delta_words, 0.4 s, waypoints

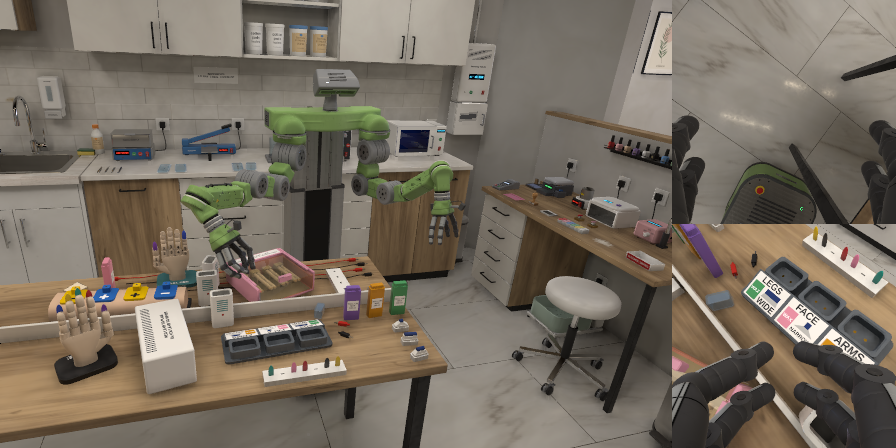R -243 654 1206, 58 78 -24, -42 3 -91, 14, tips 19 -15 147, 18 15 147, -18 15 147, -18 -16 146. L 456 695 1611, 13 96 -23, -63 -10 -77, 126, tips 18 74 147, 18 -74 147, -18 -74 147, -18 74 147. Base. Camera 836, 2 38 93, 100 -5 0

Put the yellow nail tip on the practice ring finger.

R left 1 down 1 near 1 tipaway 0 close 1i500500500m500500500r500501500 L near 1 tipaway 0 B512397609
